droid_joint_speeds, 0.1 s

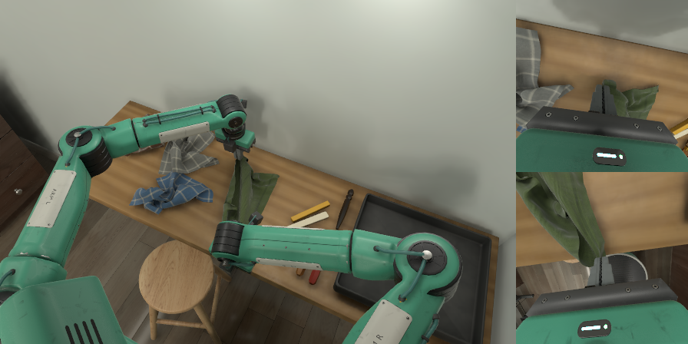R joints 103 16 -108 121 -99 70 -74, 436 21 38, 17 8 -98, 2 -100 -8, 2. L joints 90 28 -92 70 86 -83 43, 747 181 54, 11 -1 -99, 0 -100 1, 2. Torso joints 579. Base. Camera 133 -191 927, 53 26 -80, 44 -90 0

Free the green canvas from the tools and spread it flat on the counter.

[0.00, 0.03, -0.01, 0.06, -0.02, 0.00, 0.03, 1.00, 0.00, -0.01, 0.00, -0.03, 0.00, 0.00, -0.02, 1.00, 0.000, 0.000, 0.000, 0.00]
